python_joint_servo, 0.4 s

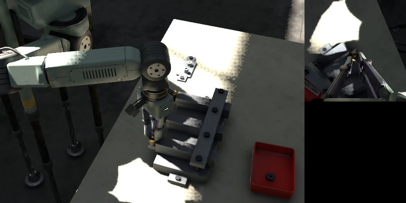R joints 67 113 -76 112 -64 93 146, 644 -42 89, 0 0 -100, -99 13 0, 16. Torso joints 583. Base. Camera 1134 -553 895, -50 51 -70, 72 70 0
arm.servo_j([1.175, 1.964, -1.327, 1.962, -1.112, 1.630, 2.554])
arm.gripper.move(0.016)
torso.move(0.583)
base.move(0.000, 0.000, 0.000)

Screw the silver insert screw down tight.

arm.servo_j([1.164, 1.904, -1.288, 1.970, -1.149, 1.688, 2.161])
arm.gripper.move(0.015)
